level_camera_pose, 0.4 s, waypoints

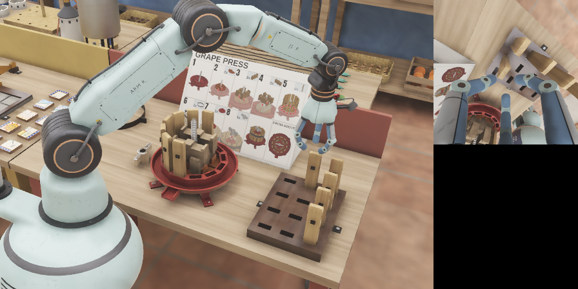R 278 759 1080, 0 100 0, -36 0 -93, 38, tips 0 -27 146, 23 13 146, -23 14 146. Base. Camera 946, 1 58 82, 100 -2 0
R570690520500600500464500407038t500500500i500500500m500500500 B500500500

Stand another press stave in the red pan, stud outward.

R572699520500600499458500409038t500499500m501499500
